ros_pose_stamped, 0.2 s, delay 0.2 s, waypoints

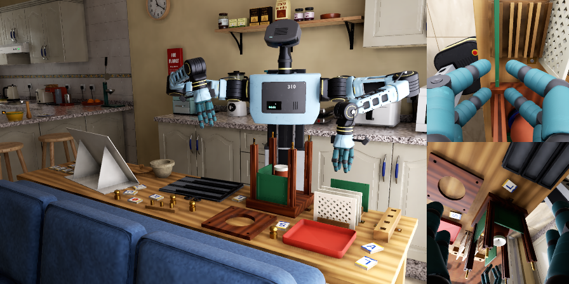R 409 -273 341, -3 21 -98, -99 -16 0, 112, tips 19 -66 131, 19 66 131, -19 66 131, -19 -66 131. L 363 245 161, 0 -1 -100, 93 -37 0, 15, tips 18 16 131, 19 -15 131, -19 -15 131, -19 16 131. Base. Camera 1811 120 556, -95 -25 -20, -25 97 -2
right_pose: {position: {x: 0.4092, y: -0.2733, z: 0.3406}, orientation: {x: -0.756, y: 0.646, z: 0.079, w: 0.068}}
right_gripper: {position: 0.1117}
right_thumb: {thumb_x: 0.0188, thumb_y: -0.0659, thumb_z: 0.1313}
right_index: {index_x: 0.0186, index_y: 0.0660, index_z: 0.1313}
right_middle: {middle_x: -0.0186, middle_y: 0.0664, middle_z: 0.1313}
right_ring: {ring_x: -0.0186, ring_y: -0.0662, ring_z: 0.1311}
left_pose: {position: {x: 0.3629, y: 0.2453, z: 0.1613}, orientation: {x: 0.827, y: 0.563, z: -0.004, w: 0.004}}
left_gripper: {position: 0.0147}
left_thumb: {thumb_x: 0.0182, thumb_y: 0.0158, thumb_z: 0.1307}
left_index: {index_x: 0.0186, index_y: -0.0151, index_z: 0.1310}
left_middle: {middle_x: -0.0186, middle_y: -0.0153, middle_z: 0.1311}
left_ring: {ring_x: -0.0186, ring_y: 0.0155, ring_z: 0.1310}
base: {forward: 0.0000, left: 0.0000, turn_left: 0.000}

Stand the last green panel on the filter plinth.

right_pose: {position: {x: 0.4090, y: -0.2738, z: 0.3404}, orientation: {x: -0.753, y: 0.649, z: 0.080, w: 0.069}}
right_index: {index_x: 0.0186, index_y: 0.0659, index_z: 0.1314}
right_ring: {ring_x: -0.0186, ring_y: -0.0662, ring_z: 0.1312}
left_pose: {position: {x: 0.3622, y: 0.2464, z: 0.1533}, orientation: {x: 0.826, y: 0.563, z: -0.002, w: 0.002}}
left_gripper: {position: 0.0137}
left_index: {index_x: 0.0186, index_y: -0.0145, index_z: 0.1310}
left_middle: {middle_x: -0.0186, middle_y: -0.0147, middle_z: 0.1310}
left_ring: {ring_x: -0.0186, ring_y: 0.0156, ring_z: 0.1310}
base: {forward: 0.0002, left: 0.0003, turn_left: 0.000}
